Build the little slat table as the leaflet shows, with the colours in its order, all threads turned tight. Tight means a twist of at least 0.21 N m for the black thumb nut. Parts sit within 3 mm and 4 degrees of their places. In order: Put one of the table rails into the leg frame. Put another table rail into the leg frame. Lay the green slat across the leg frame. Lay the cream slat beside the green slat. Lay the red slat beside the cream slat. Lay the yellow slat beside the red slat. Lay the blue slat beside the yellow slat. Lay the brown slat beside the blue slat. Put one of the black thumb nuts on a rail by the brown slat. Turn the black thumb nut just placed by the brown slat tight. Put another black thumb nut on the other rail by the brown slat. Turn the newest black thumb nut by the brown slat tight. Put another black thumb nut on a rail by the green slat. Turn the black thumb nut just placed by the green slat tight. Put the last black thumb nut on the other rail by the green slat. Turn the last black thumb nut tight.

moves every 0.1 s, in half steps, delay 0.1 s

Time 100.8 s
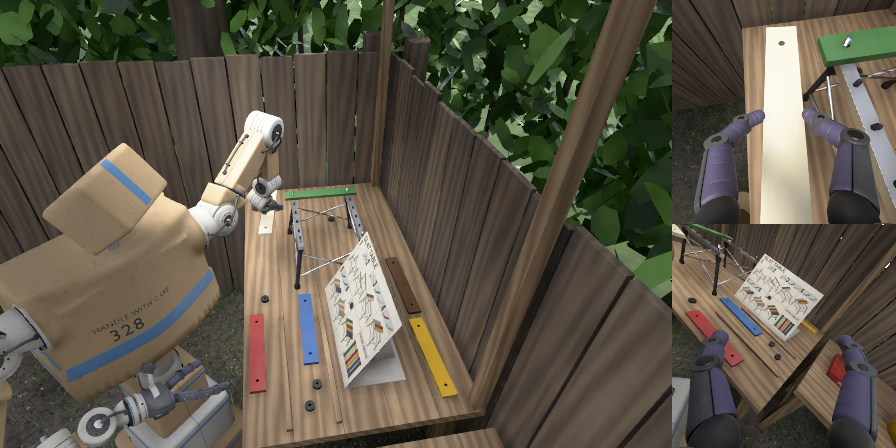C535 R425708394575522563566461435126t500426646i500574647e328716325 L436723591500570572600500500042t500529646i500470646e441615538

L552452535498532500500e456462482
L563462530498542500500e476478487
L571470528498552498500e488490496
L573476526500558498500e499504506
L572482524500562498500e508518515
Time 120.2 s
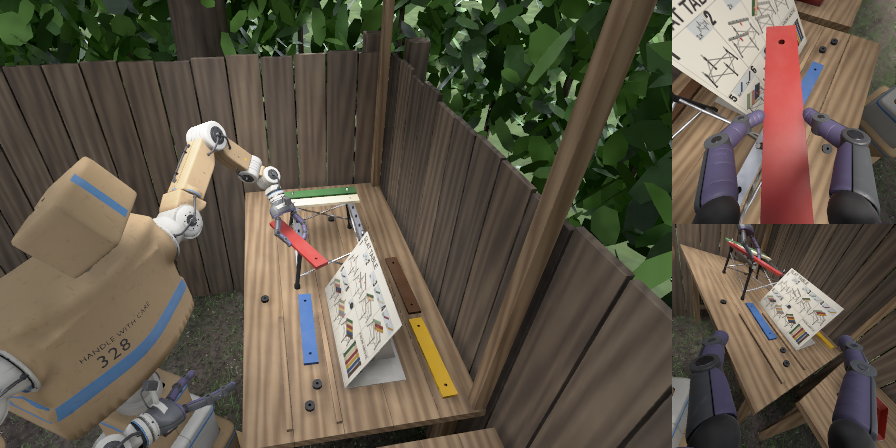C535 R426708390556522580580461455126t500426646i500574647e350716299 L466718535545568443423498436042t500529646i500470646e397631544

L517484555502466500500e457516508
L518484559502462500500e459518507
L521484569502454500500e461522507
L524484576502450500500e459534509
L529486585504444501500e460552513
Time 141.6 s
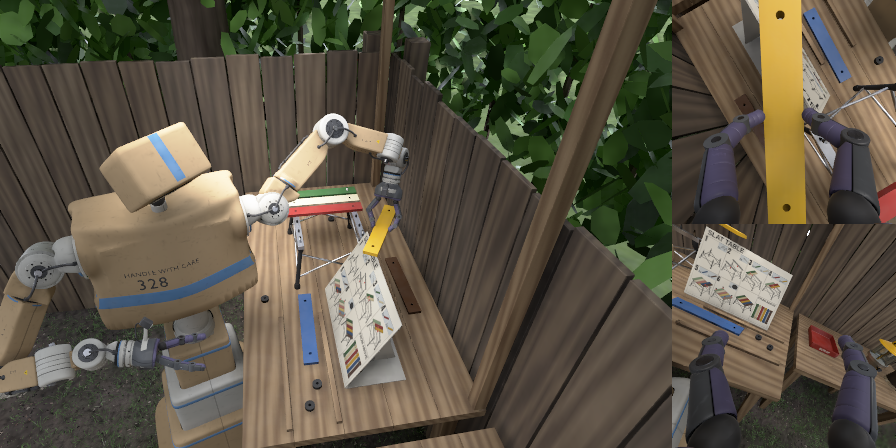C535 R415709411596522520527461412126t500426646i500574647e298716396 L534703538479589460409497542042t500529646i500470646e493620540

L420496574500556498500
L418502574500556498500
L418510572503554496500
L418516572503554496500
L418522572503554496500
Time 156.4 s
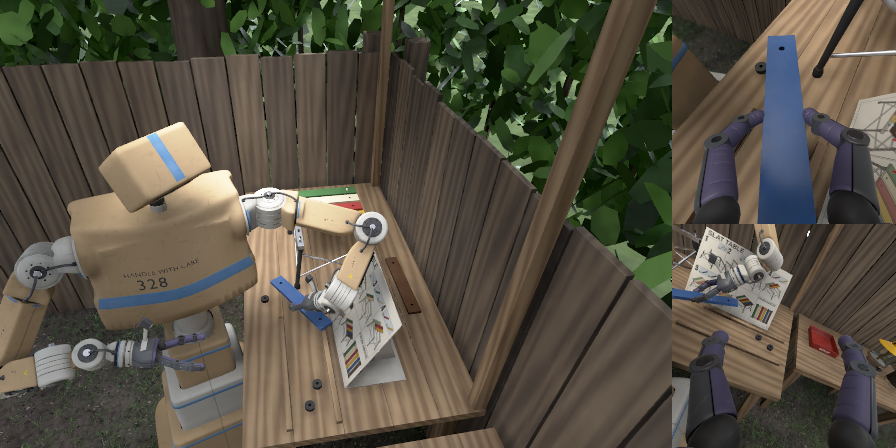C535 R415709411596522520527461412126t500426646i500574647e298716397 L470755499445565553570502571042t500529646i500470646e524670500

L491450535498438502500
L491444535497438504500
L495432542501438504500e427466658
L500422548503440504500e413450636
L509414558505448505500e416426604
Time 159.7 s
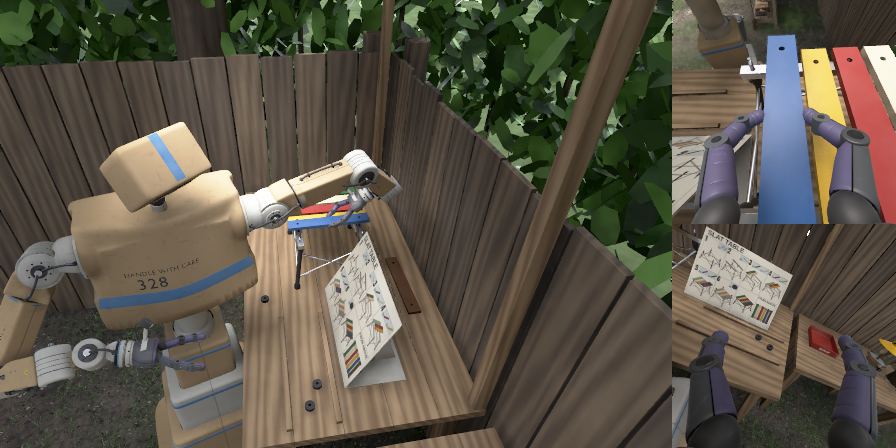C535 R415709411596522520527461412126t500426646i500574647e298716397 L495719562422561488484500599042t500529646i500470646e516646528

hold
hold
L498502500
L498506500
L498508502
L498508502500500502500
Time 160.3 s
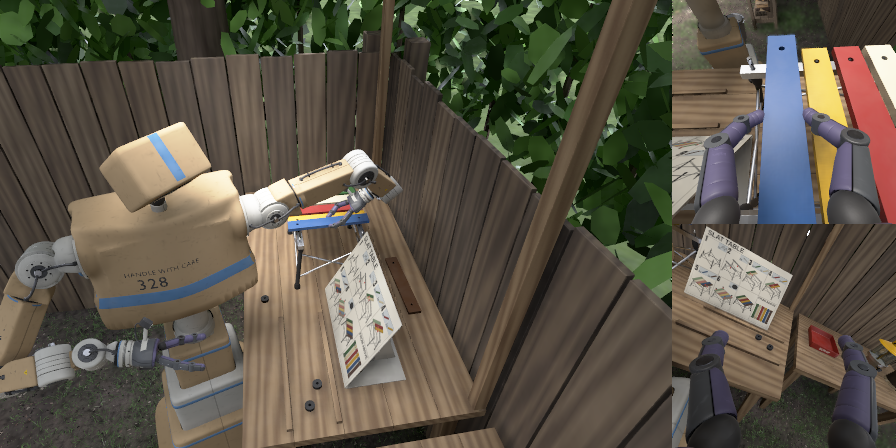C535 R415709411596522520527461412126t500426646i500574647e298716397 L496720562422561488484500599042t500529646i500470646e516647528

L498508500
L498508500
L498506500
L496506501
L496506501502502500500
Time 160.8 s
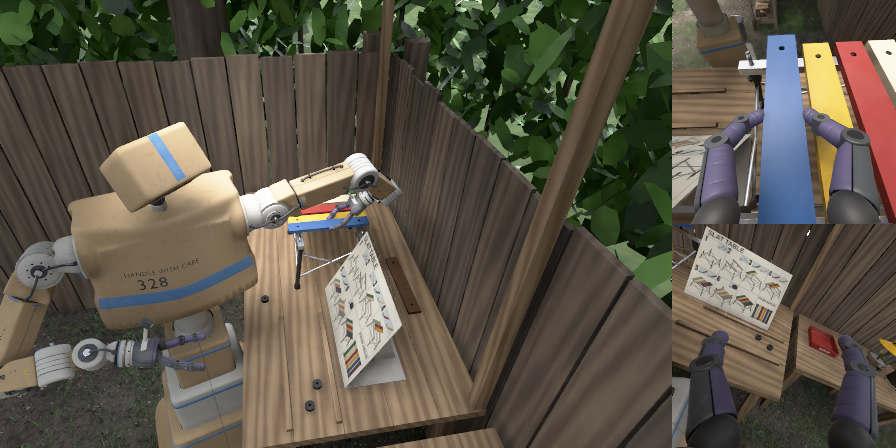C535 R415709411596522520527461412126t500426646i500574647e298716397 L496723562421561488484500599042t500529646i500470646e517650528

L496504501
L498500500500500500500
hold
hold
L496498501t500490497i500515496
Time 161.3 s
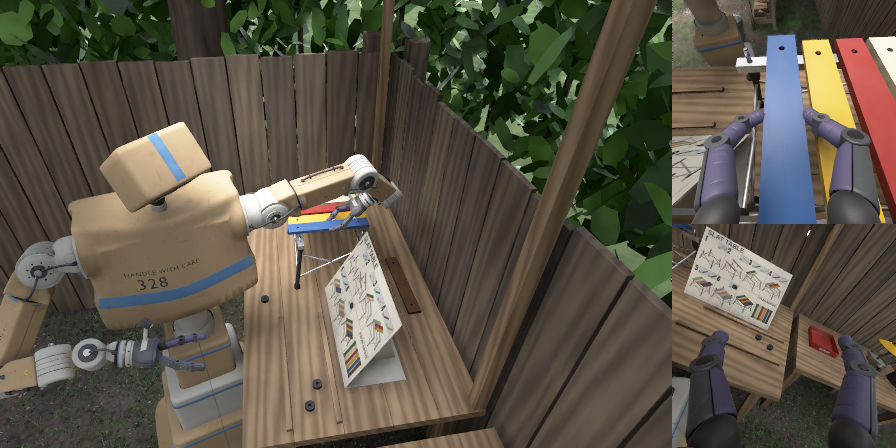C535 R415709411596522520527461412126t500426646i500574647e298716397 L496724562421560488485499599042t500530646i500471646e517651528

Lt500496499i500505499
Lt500501500i500499500
Lt500503500i500497500
Lt500505500i500495500
Lt500506500i500495500
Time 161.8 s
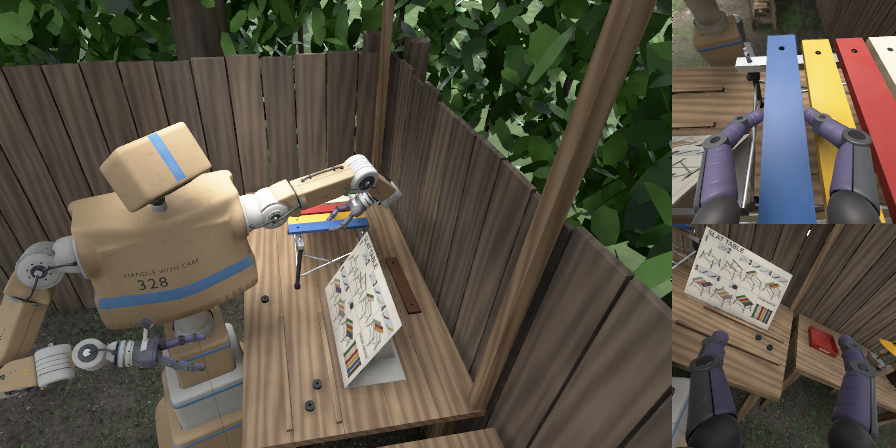C535 R415709411596522520527461412126t500426646i500574647e298716397 L496724562421560488485499599048t500532646i500468647e517651528

Lt500505500
Lt500505500
Lt500505500
hold
Lt500505501
Lt500506501
hold
Lt500511501i500496500
L496492503t500512501
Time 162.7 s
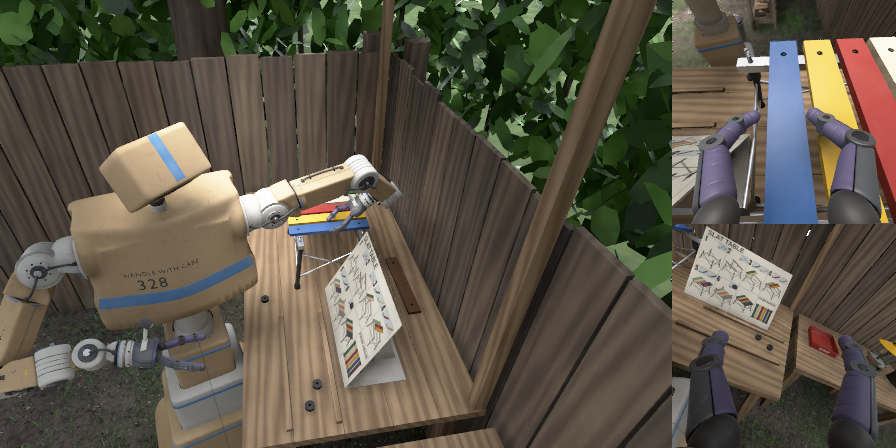C535 R415709411596522520527461412126t500426646i500574647e298716397 L496724562421560488484499599055t500535646i500464647e517651528

L496484503t500512500
L497474504t500510500
L502468500t500498500
L518460498500502500500t500494500
L542456500498504498500
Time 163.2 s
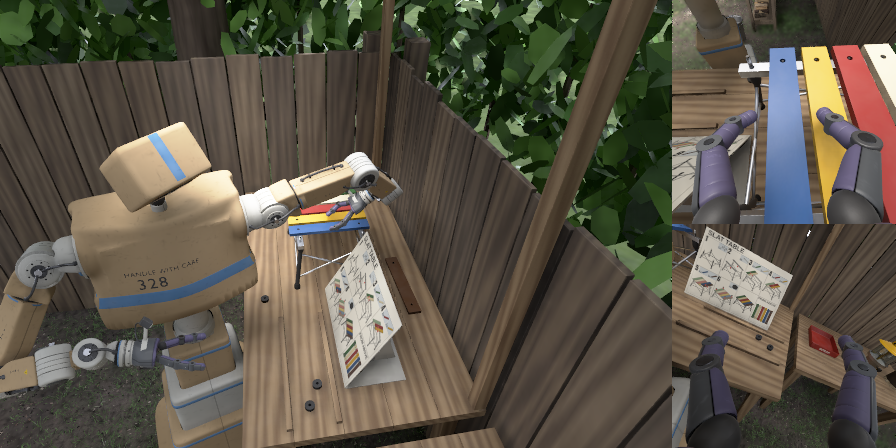C535 R415709411596522520527461412126t500426646i500574647e298716397 L497719563421561488485499599068t500545646i500460646e517647525

L570462501495512489500
L591472500488518480500
L601486497484522472500
L601496495480522465500
L600510495477524457500
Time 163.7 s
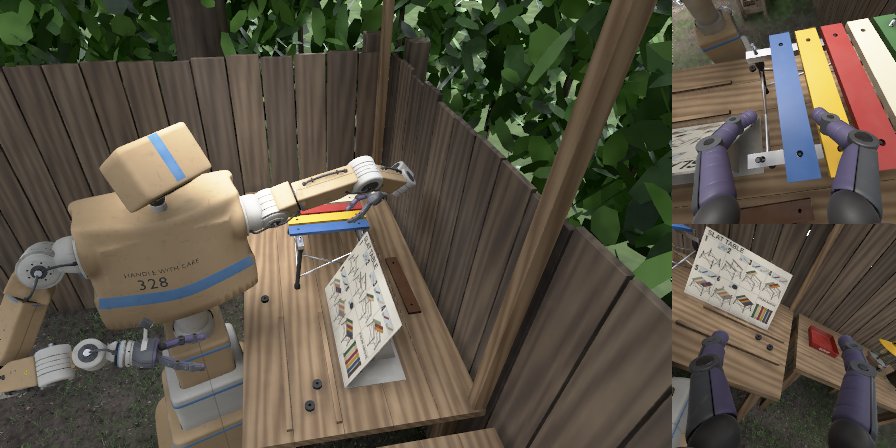C535 R415709411596522520527461412126t500426646i500574647e298716397 L518713562430571493499509600064t500541646i500460646e519648521

L598520491474526450500
L586534487477526448500
L575544482481526449500
L561552480486526452500
L547552478493524459500e484492528
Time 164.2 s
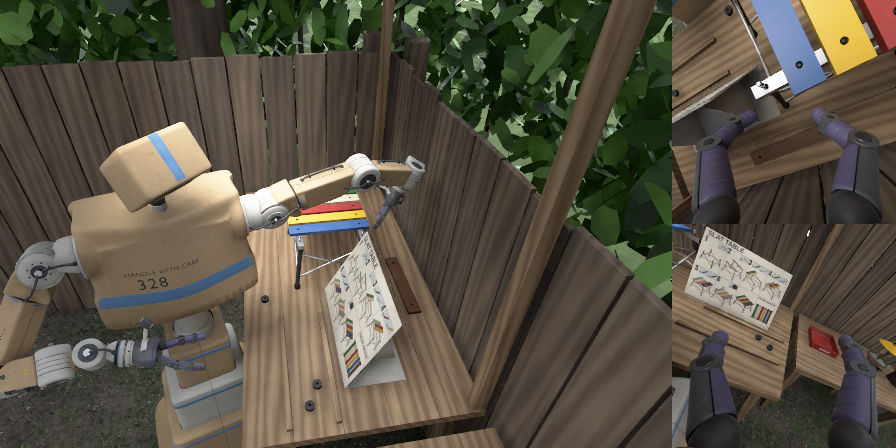C535 R415709411596522520527461412126t500426646i500574647e298716397 L542722558462592490529523593064t500541646i500460646e516647528

L537554479499524464500e481502536
L532560474504530468500e476508545
L526566469510536473500
L529570463519544478500
L529568462526548485500
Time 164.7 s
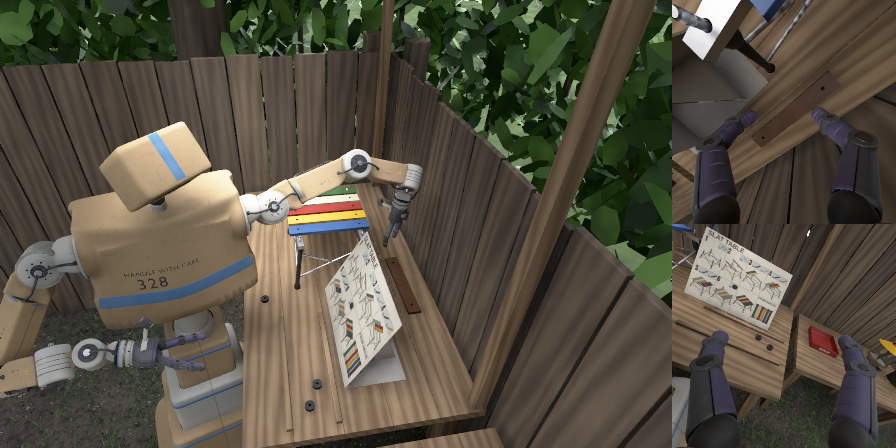C535 R415709411596522520527461412126t500426646i500574647e297716397 L552738551487599498558509581064t500541646i500460646e511649538

L531558462529552494500
L529548465532552502500
L526538473531550510500
L525534475528552516500
L521538479524550517500
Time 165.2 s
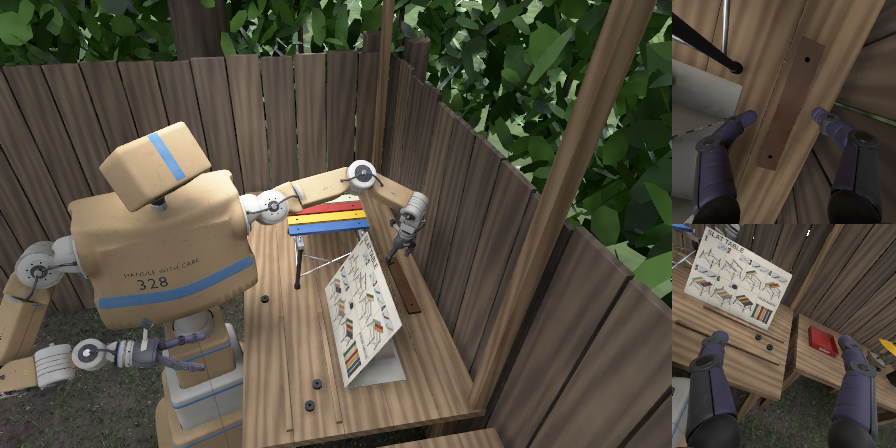C535 R415709411596522520527461412126t500426646i500574647e298716397 L560752543492596528589494546064t500541646i500460646e519662525

L516546482518546516500
L512550487511534511500
L503552494505518507500
L502542498502506500500e499552433
L506526499e497532459
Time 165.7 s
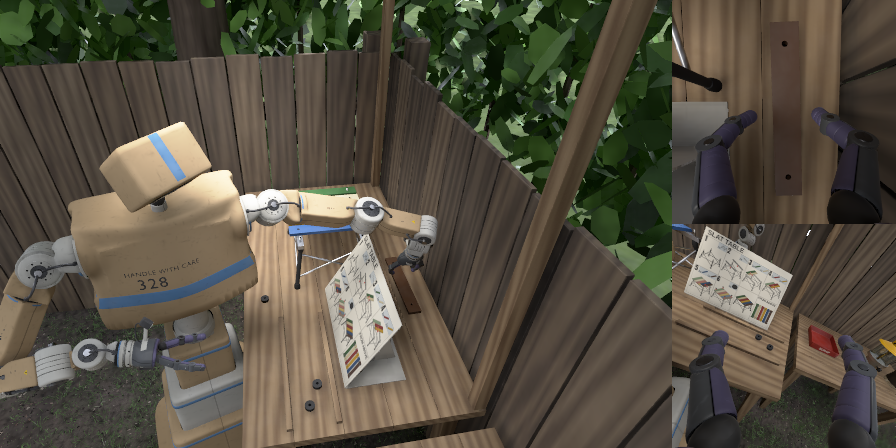C535 R415709411596522520527461412126t500426646i500574647e297716397 L564765540492591540598501518064t500541646i500460646e521681505

L504510499e496514485
Le499506496
L496498503
hold
hold
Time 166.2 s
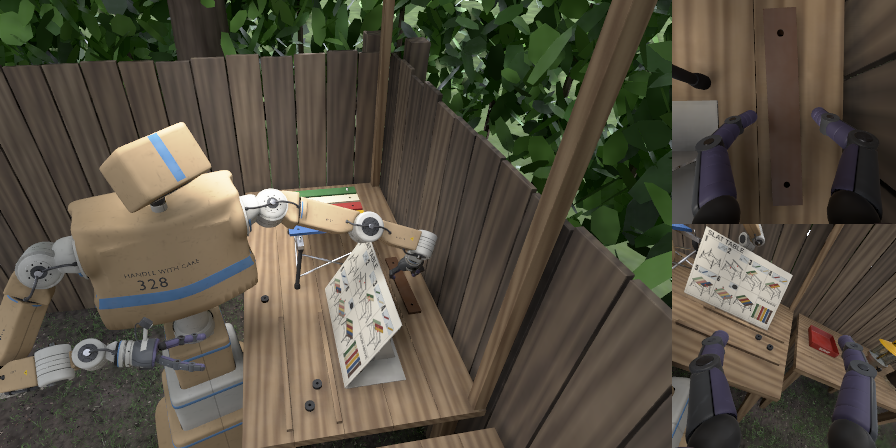C535 R415709411596522520527461412126t500426646i500574647e298716397 L565768539493591540598500518064t500541646i500460646e521683503

L496512503
L493526505
L495534505
L496532503
L496524501498500500500
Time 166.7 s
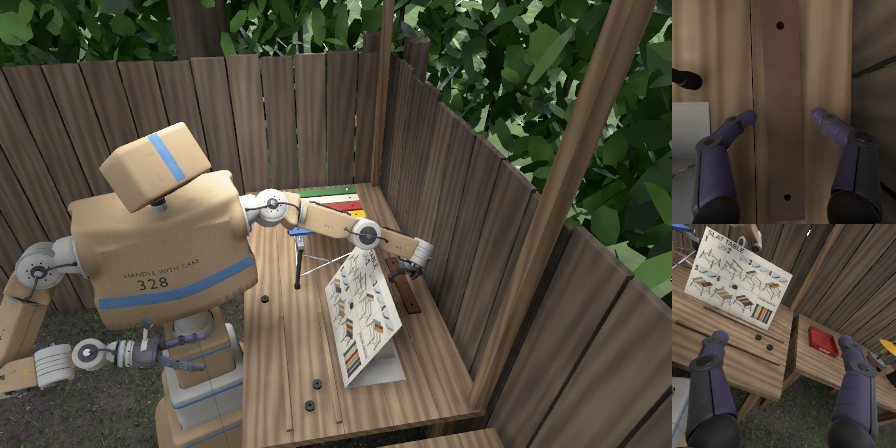C535 R415709411596522520527461412126t500426646i500574647e298716397 L565775540493591540598500518064t500541646i500460646e519689502

L496516499
L498506502
hold
hold
hold
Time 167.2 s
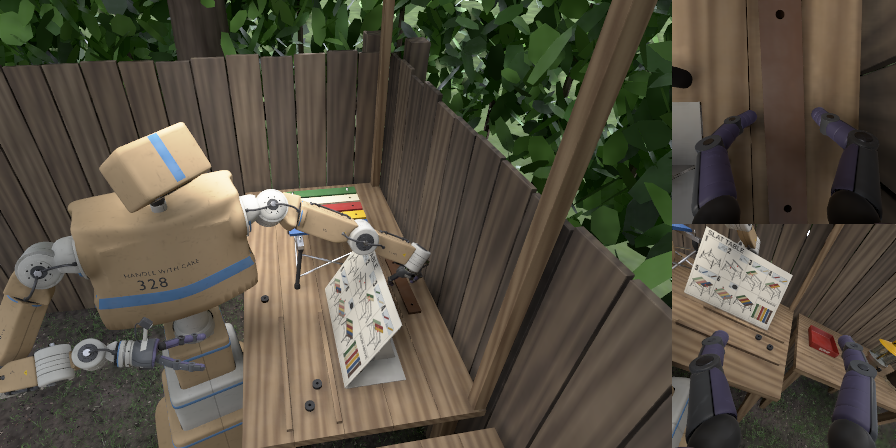C535 R415709411596522520527461412126t500426646i500574647e298716397 L565777540493592540598500518065t500541646i500460646e518691502

Lt500495500i500505500
hold
Lt500495500
Lt500495500i500505500
Lt500495500i500505500
Lt500495500i500505500
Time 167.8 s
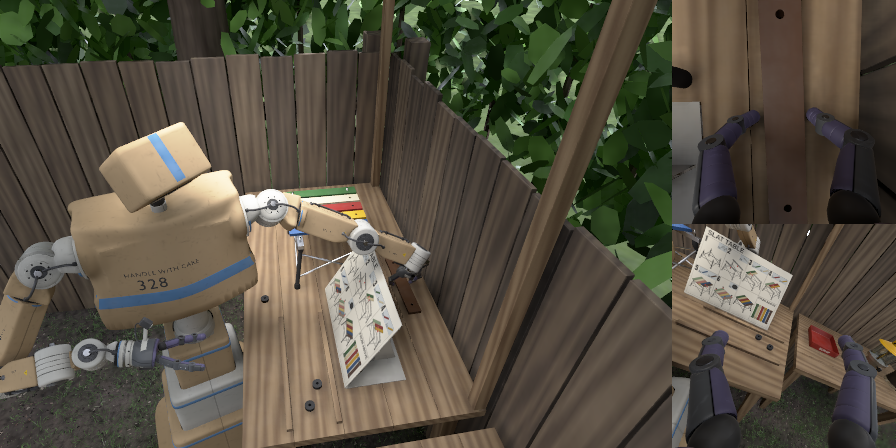C535 R415709411596522520527461412126t500426646i500574647e298716397 L565777540493592540598500518052t500533646i500465646e518691502

Lt500495500i500505500
Lt500495500i500505500
Lt500500499i500505500
Lt500497499
Lt500492498i500511498
Lt500486497i500518496
Lt500486496i500520494
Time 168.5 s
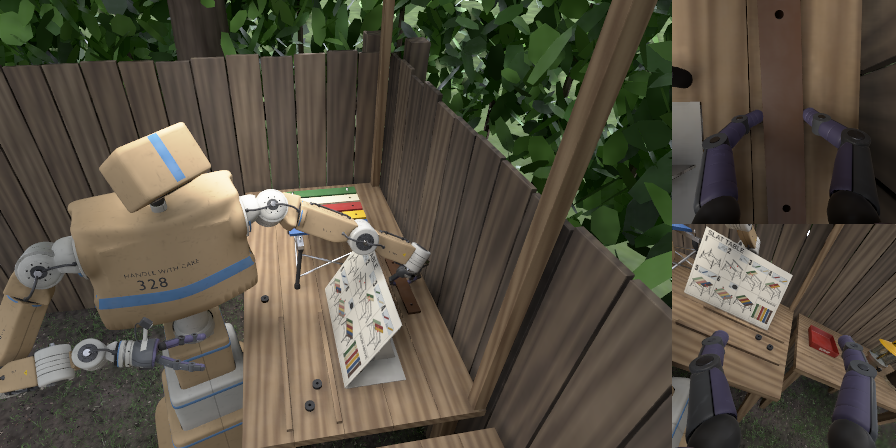C535 R415709411596522520527461412126t500426646i500574647e298716397 L565777540493592540598500518044t500529646i500469647e518691502

Lt500486496i500521494
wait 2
L498488502
L496480501
L493468505e514462516
L489454509e517438541
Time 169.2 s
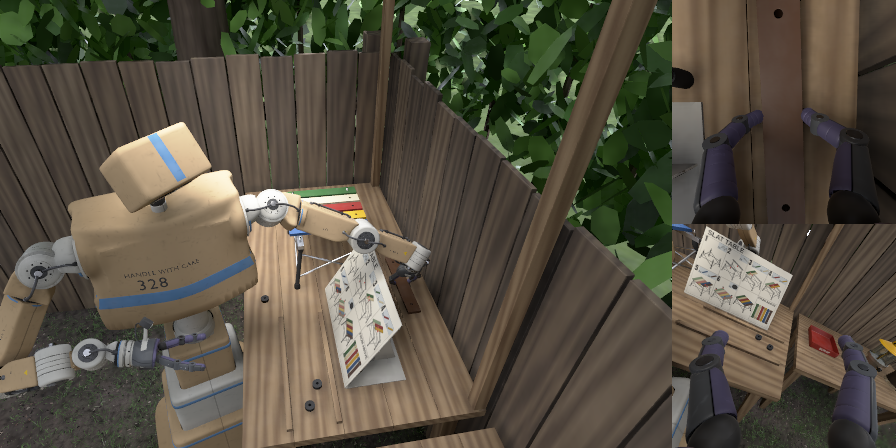C535 R415709411596522520527461412126t500426646i500574647e298716397 L565776540493592539598500518042t500528646i500469646e520687503

L484426516500496500500e517410569
L477404523502492502500
L466394530
L462400527501498504500
L469424522
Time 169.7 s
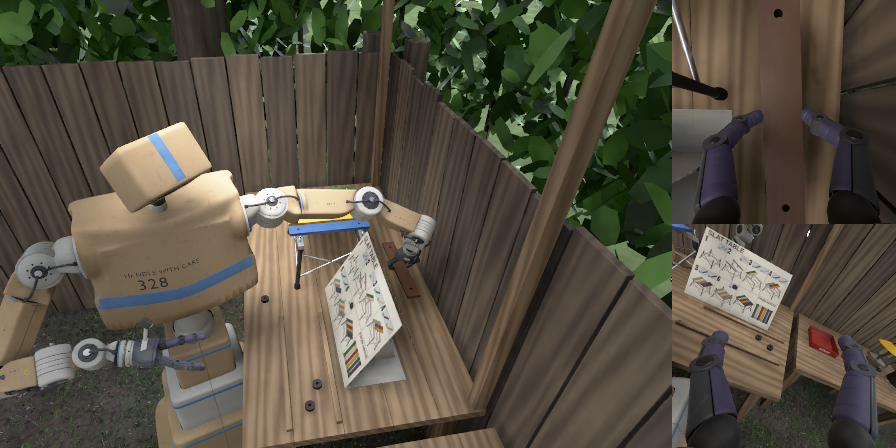C535 R415709411596522520527461412126t500426646i500574647e297716397 L560755546491591540598500521042t500528646i500469646e519664524

L481450510501500504500e491478519
Re502496500 L488464502e500474502
Re503498496 L490466503502502502500e500468500
L487462504502502502500e496462503
L488460502500502502500e498466500
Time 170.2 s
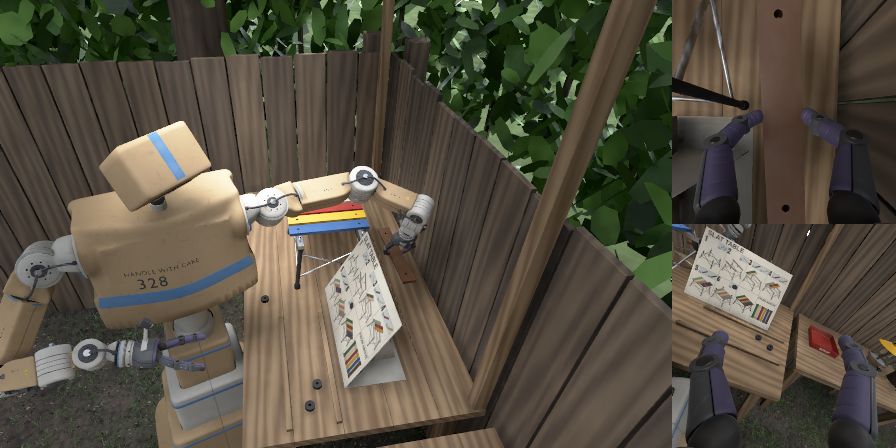C535 R416709411596522520527461412126t500426646i500574647e297715396 L557743548489590542598502520042t500528646i500469646e518656528

L486452500500498502500e496458497
L481428493502494502500e495438489
L476404483504486503500e493420475
L471398472504472503500e493420459
L466404467502458500500e497428449
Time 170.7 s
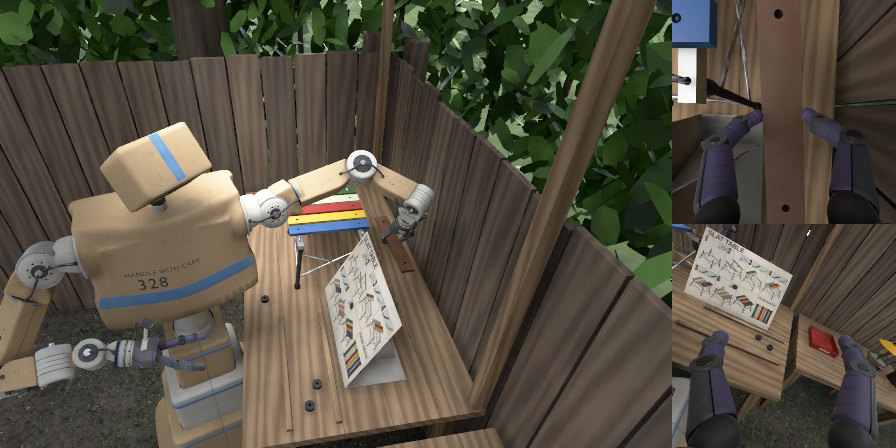C535 R415709411596522520527461412126t500426646i500574647e297716396 L552726546485589542596503527042t500528646i500469646e516639524

L462416469502446498500e494440451
L455432476501440496500e493450463
L449448485501438496500e485458480
L440458494499436496500e480458497
L433468501499436496500e472460516
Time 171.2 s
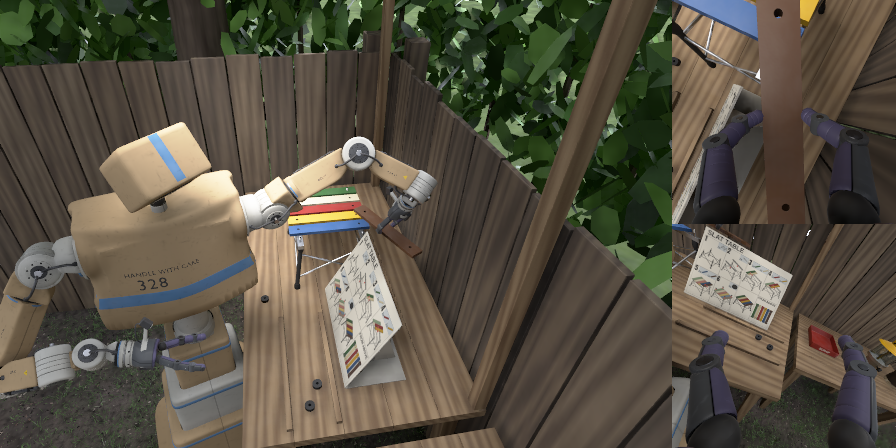C535 R415709411596522520527461412126t500426646i500574647e297716396 L542709539469589533572500569042t500528646i500469646e512625517

L427474506499436496500e461460533
L418482513498436498500e450462546
L413490519498438498500e440462555
L408496522499438496500e429468563
L408502524499444496500e426482571
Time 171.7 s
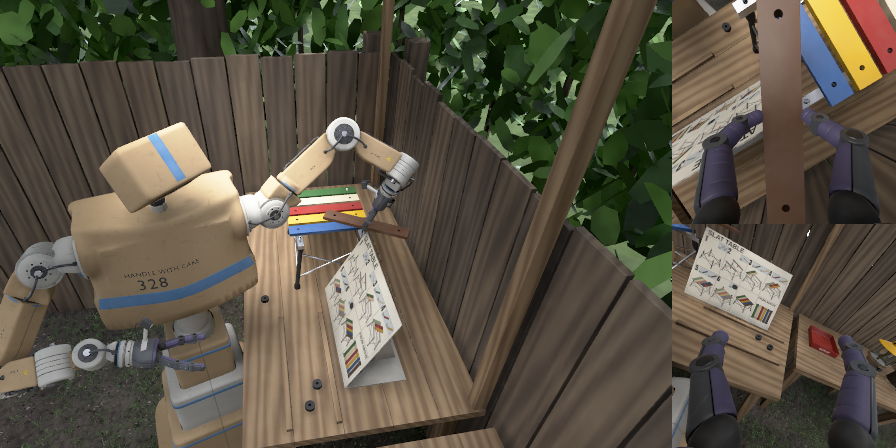C535 R415708411596522520527461412126t500426646i500574647e297715396 L522705541460591511525499597042t500528646i500469646e497615530

L410512524498450498500
L420518522500460500500
L429526521500470500500
L441530518500480500500
L458532515500490500500
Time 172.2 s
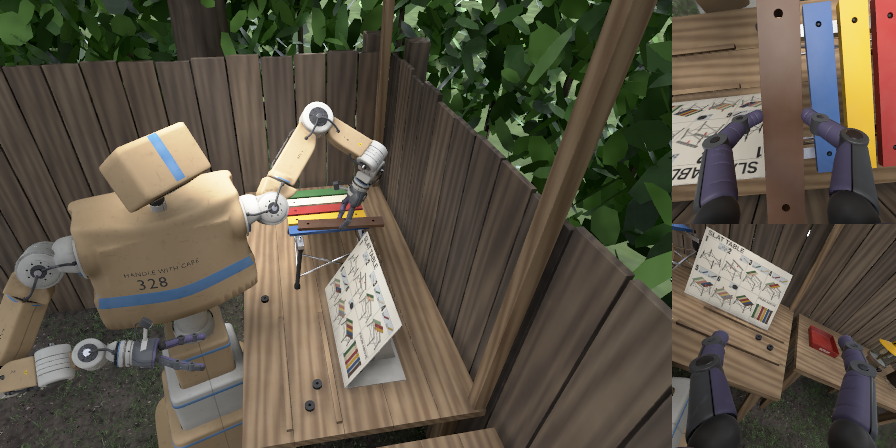C535 R415709411596522520527461412126t500426646i500574647e298716396 L501710546461592495487500599042t500528646i500469646e480616547

L473528508
L485520504
L494510501
hold
L498498500
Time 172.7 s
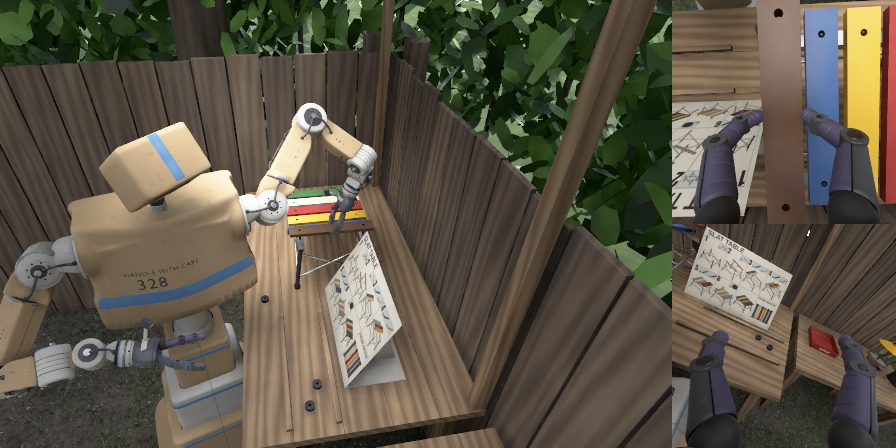C535 R415709411596522520527461412126t500426646i500574647e298716396 L497716548460592494485500599042t500528646i500469646e479619550

hold
hold
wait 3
L498500502
L498504502
L498506500
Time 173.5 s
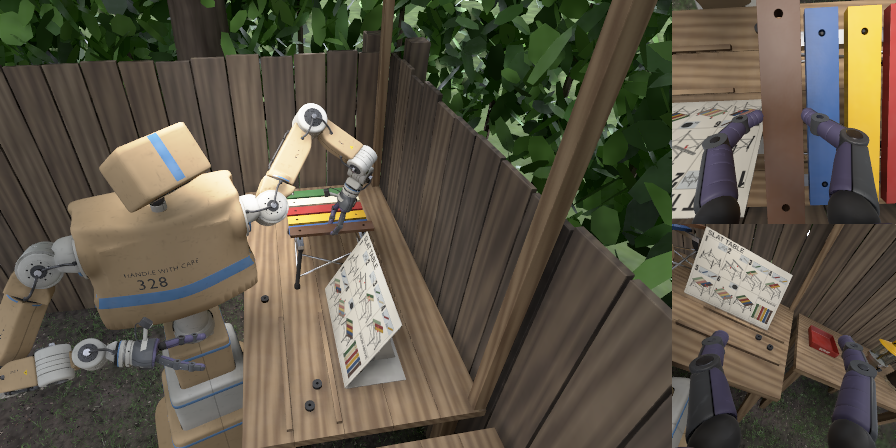C535 R415709411596522520527461412126t500426646i500574647e298716396 L497717548460592494485500599042t500528646i500469646e479619550

L498506500
L498506502
L498506502
L498506502
L498506500
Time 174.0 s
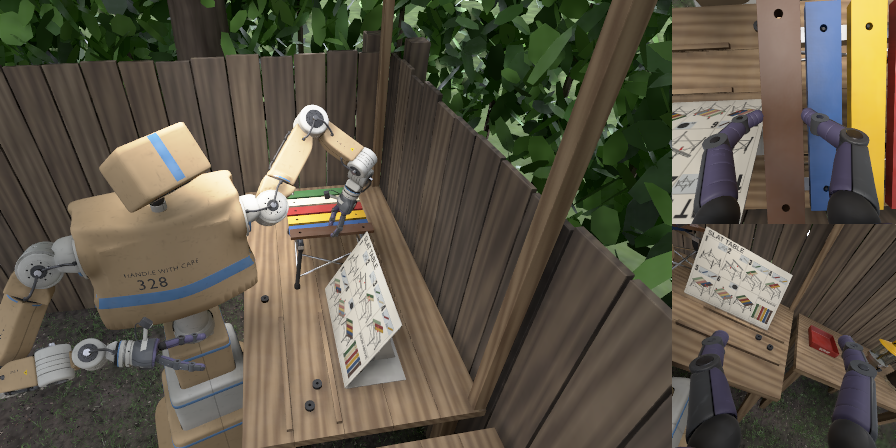C535 R415709411596522520527461412126t500426646i500574647e298716396 L497719548460592494485500599042t500528646i500469646e480621551

L498508500
L498508500
L498508502
L498508502
L498508500
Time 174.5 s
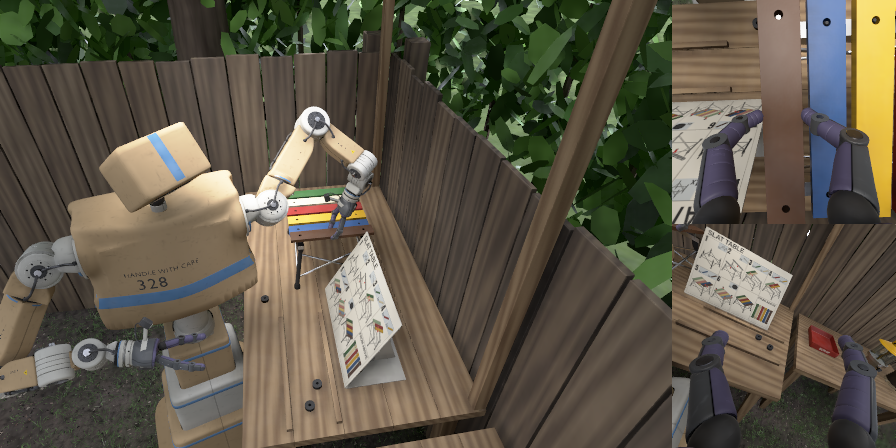C535 R415709411596522520527461412126t500426646i500574647e298716396 L497722548460592494485500599042t500528646i500469646e481623552

L498506500
L498504500
L498496500
hold
hold
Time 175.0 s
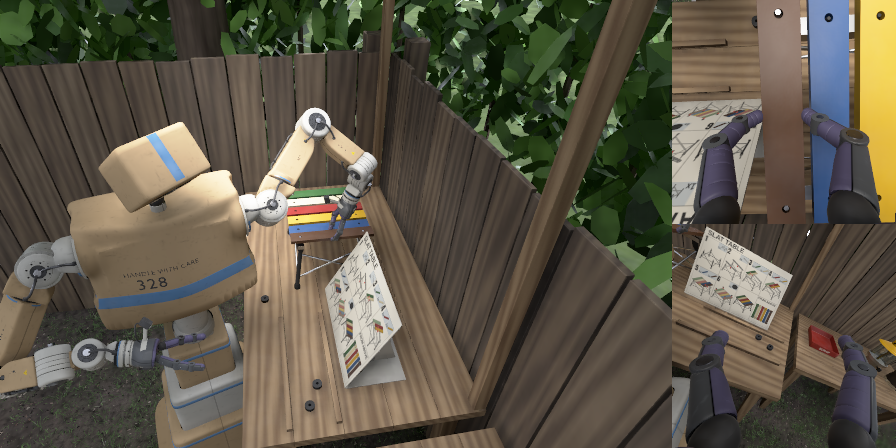C535 R415709411596522520527461412126t500426646i500574647e298716396 L497723548461592494485500599042t500528646i500469646e481623552

hold
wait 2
Lt500490498i500517496
L498498500t500496499i500507499
Lt500501500i500499500
Lt500503500i500497500
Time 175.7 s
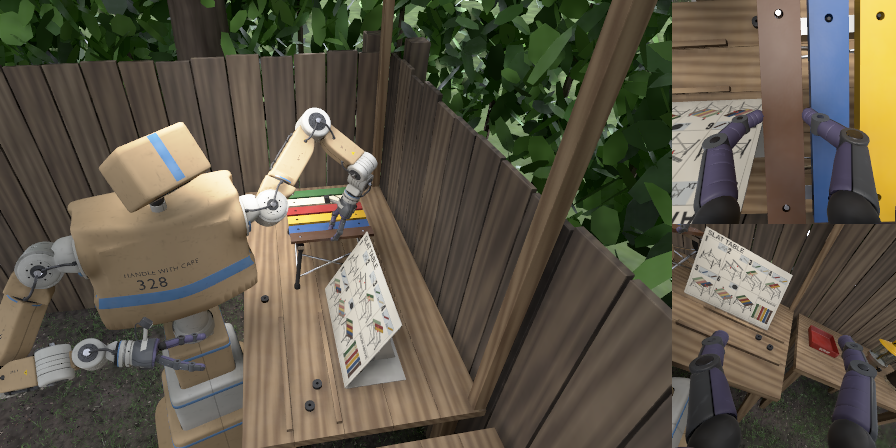C535 R415709411596522520527461412126t500426646i500574647e298716396 L497723548460592494485500599045t500529646i500468646e481623552

Lt500504500i500495500
Lt500507500i500495500
Li500498500
Lt500505500
Lt500505500
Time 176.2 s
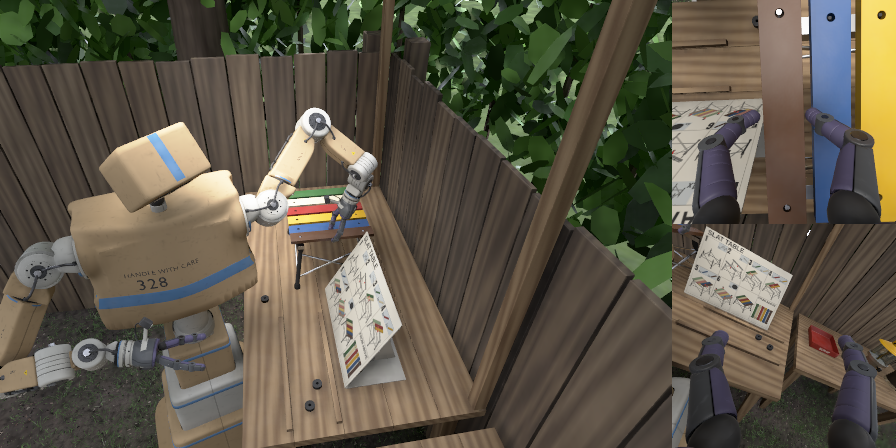C535 R415709411596522520527461412126t500426646i500574647e298716396 L497723548460592494485500599054t500534646i500464646e481623552

Lt500505500
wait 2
Lt500501501
Lt500496501i500505501
Li500505500
Lt500495500i500505500
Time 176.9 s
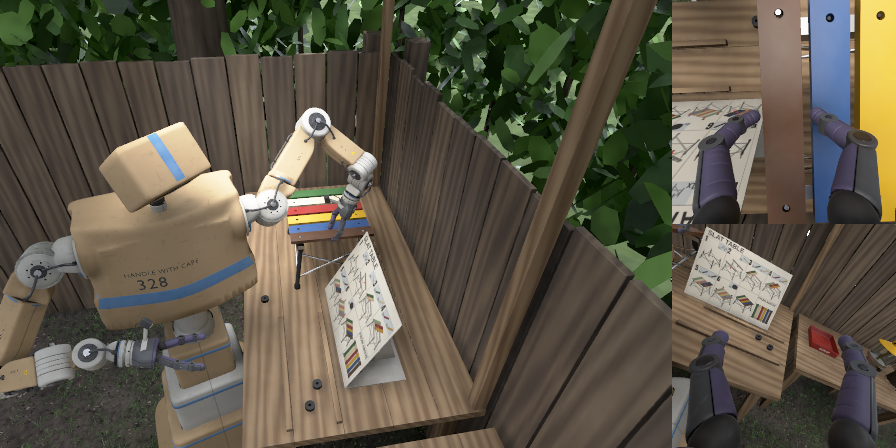C535 R415709411596522520527461412126t500426646i500574647e298716396 L497723548460592494485500599055t500537646i500466647e481623552

Lt500494500i500505500
Li500499500
Lt500494500i500499500
Lt500494500
Lt500498500i500502500
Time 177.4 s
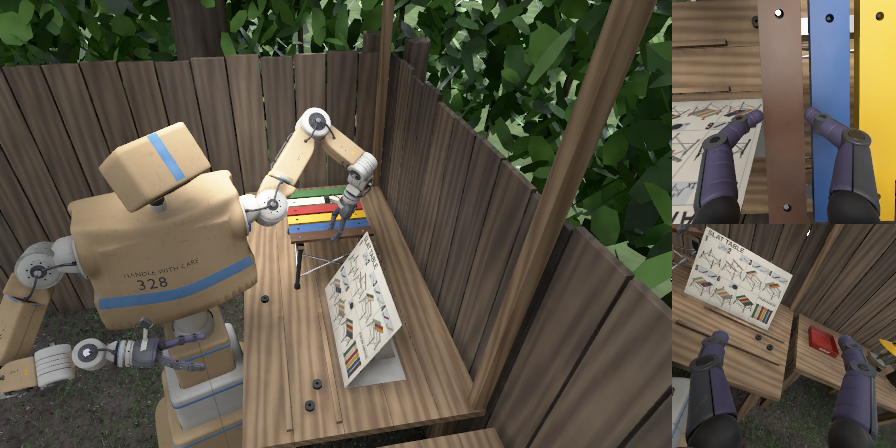C535 R415709411596522520527461412126t500426646i500574647e298716396 L497723548460592494485500599047t500531647i500468647e481623552

Lt500495498i500510498
Lt500491497i500518496
Lt500487496i500522494
hold
Lt500486496
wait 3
L496496501
hold
hold
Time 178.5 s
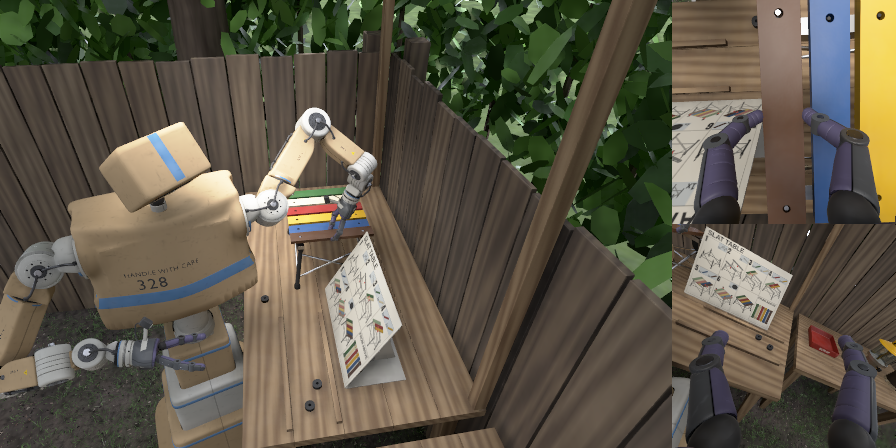C535 R415709411596522520527461412126t500426646i500574647e298716396 L497723548461592494485500599042t500529646i500470646e481623552

L496498499
hold
L498500500
hold
L498500502
hold
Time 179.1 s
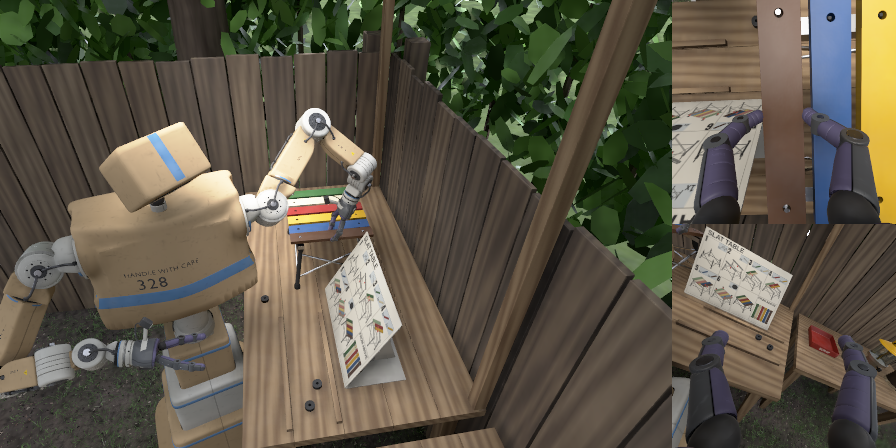C535 R415709411596522520527461412126t500426646i500574647e298716396 L497724548460592494485500599042t500529646i500470646e481623552

L498498500
hold
hold
Lt500492498i500512497
Lt500499500i500501500
Lt500502500i500498500
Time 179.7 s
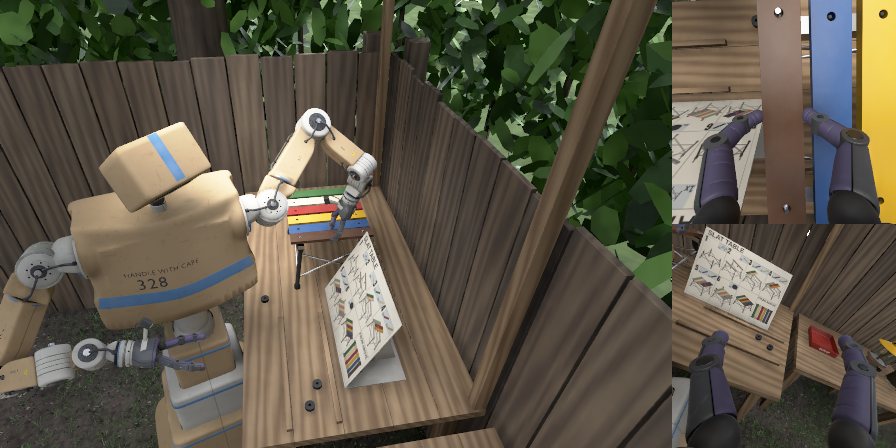C535 R415709411596522520527461412126t500426646i500574647e298716396 L497724548460592494485500599044t500529646i500469647e481624552

Lt500504500i500496500
Lt500507500i500495500
Lt500507500i500497500
Lt500508500
Lt500508500
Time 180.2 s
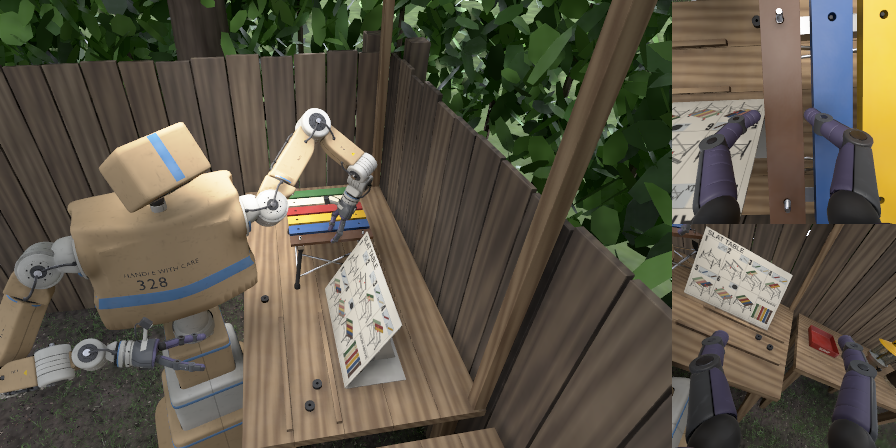C535 R415709411596522520527461412126t500426646i500574647e298716396 L497724547460592494485500599053t500533645i500464647e481624552

Lt500508501
Lt500508501
Lt500509501
Lt500509501
Lt500510501
L497498506506500501500
L497496504516500502500t500511501
L498498502528500504500t500512501
L498504500535500507500t500511501
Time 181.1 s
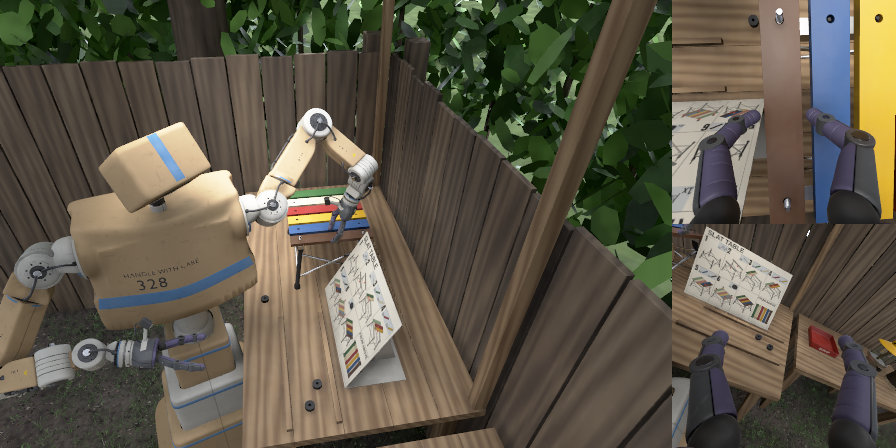C535 R415709411596522520527461412126t500426646i500574647e298716396 L497724548459591504485489598062t500542646i500464647e484623550

L498506500529500506500t500496500
L497502504516500502500t500493500
L495498509t500493500
L492496513
L494498513
